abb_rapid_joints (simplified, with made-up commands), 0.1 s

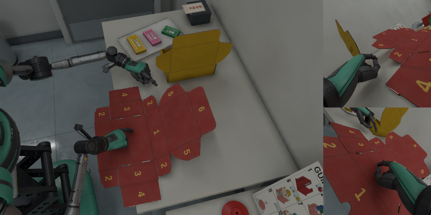R joints 34 33 -58 119 5 -69 49, 455 -11 776, 16 6 -99, 93 32 17, 0, tips 33 78 94, 30 115 119, 5 40 64, -10 38 59, -22 37 55. L joints 41 33 -21 57 113 -51 -75, 654 236 794, 33 -53 -78, -62 50 -60, 0, tips 33 -78 95, 28 -110 122, 6 -40 64, -10 -37 58, -22 -38 55. Torso joints 218. Base. Camera 450 -546 1842, 18 51 -84, 94 -33 0
T_ROB_R: MoveAbsJ [33.6,32.6,-57.9,119.3,5.0,-69.2,48.6], v10, fine, tool0;
T_ROB_R: g_MoveTo 0.0;
T_ROB_R: Set_thumb [32.9,78.2,94.0];
T_ROB_R: Set_index [29.6,114.5,119.2];
T_ROB_R: Set_middle [5.4,40.0,63.6];
T_ROB_R: Set_ring [-9.8,37.8,58.7];
T_ROB_R: Set_little [-22.1,37.2,55.0];
T_ROB_L: MoveAbsJ [41.3,32.6,-20.7,57.2,113.3,-51.0,-75.4], v10, fine, tool0;
T_ROB_L: g_MoveTo 0.0;
T_ROB_L: Set_thumb [32.8,-78.1,94.5];
T_ROB_L: Set_index [28.2,-109.5,121.7];
T_ROB_L: Set_middle [5.8,-39.8,64.2];
T_ROB_L: Set_ring [-10.1,-37.4,58.3];
T_ROB_L: Set_little [-22.0,-37.6,54.8];
Set_torso [218.2];
Set_base [0.0,0.0,0.0];

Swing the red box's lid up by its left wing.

T_ROB_R: MoveAbsJ [34.2,32.3,-58.2,118.4,6.6,-70.2,47.6], v60, fine, tool0;
T_ROB_R: Set_thumb [33.1,78.3,94.6];
T_ROB_R: Set_index [28.6,98.8,124.2];
T_ROB_R: Set_middle [5.4,40.2,64.1];
T_ROB_R: Set_ring [-9.8,37.8,58.6];
T_ROB_R: Set_little [-21.9,37.3,54.9];
T_ROB_L: MoveAbsJ [45.2,29.6,-22.6,52.1,110.5,-48.3,-73.8], v300, fine, tool0;
T_ROB_L: Set_thumb [33.1,-77.8,94.9];
T_ROB_L: Set_index [27.6,-108.9,121.5];
T_ROB_L: Set_middle [5.8,-39.9,64.1];
T_ROB_L: Set_ring [-10.2,-37.5,58.2];
T_ROB_L: Set_little [-21.2,-37.0,55.4];
Set_base [0.0,-0.1,0.0];
